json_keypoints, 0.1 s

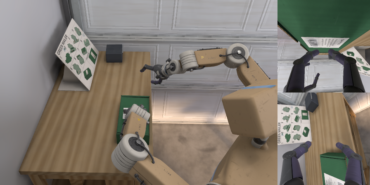R 662 -193 991, 76 -2 -65, -62 -31 -72, 70, tips 0 -44 146, 0 43 146. L 583 -6 926, 52 -53 -67, 71 70 0, 24, tips 0 21 146, 0 -20 146. Base. Camera 3 631 1825, 49 -56 -67, -75 -66 1
{"right": {"points": [570.5, -190.6, 1069.3, 689.6, -178.9, 1023.6, 633.9, -206.5, 959.1], "thumb": [0.0, -43.6, 146.2], "index": [0.0, 42.6, 146.3]}, "left": {"points": [520.6, 57.8, 1006.7, 599.1, 9.8, 926.5, 567.6, -21.2, 926.4], "thumb": [0.0, 20.6, 146.1], "index": [0.0, -20.2, 146.4]}, "base": [0.0, 0.0, 0.000]}

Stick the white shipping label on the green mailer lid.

{"right": {"points": [570.7, -190.2, 1068.7, 690.0, -178.4, 1023.3, 634.0, -206.2, 958.4], "thumb": [0.0, -43.9, 146.2], "index": [0.0, 42.2, 146.2]}, "left": {"points": [513.6, 51.8, 997.2, 592.1, 3.8, 917.1, 560.4, -27.4, 917.0], "thumb": [0.0, 20.6, 146.2], "index": [0.0, -20.3, 146.3]}, "base": [0.1, 0.0, 0.000]}
